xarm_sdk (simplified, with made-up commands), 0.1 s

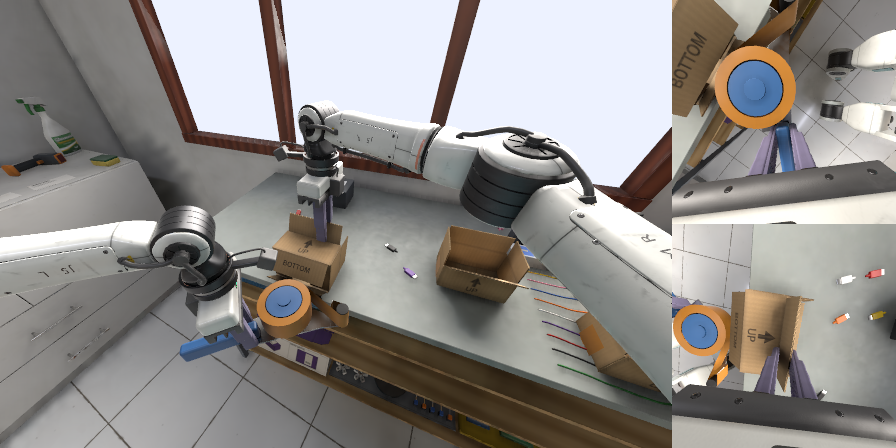R 583 -32 122, 0 0 -100, 87 -49 0, 18. L 389 132 41, 1 -6 -100, -97 -24 0, 22. Base. Head -7 38. Camera 156 -10 480, 78 -9 -61, -12 -99 0
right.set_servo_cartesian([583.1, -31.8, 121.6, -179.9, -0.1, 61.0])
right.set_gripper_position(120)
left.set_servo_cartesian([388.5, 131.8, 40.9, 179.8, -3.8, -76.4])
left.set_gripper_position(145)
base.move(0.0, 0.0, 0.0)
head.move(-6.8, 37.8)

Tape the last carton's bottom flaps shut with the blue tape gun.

right.set_servo_cartesian([583.1, -31.8, 120.6, -179.9, -0.1, 61.0])
right.set_gripper_position(67)
left.set_servo_cartesian([392.4, 129.4, 41.9, 180.2, -4.6, -76.4])
left.set_gripper_position(0)
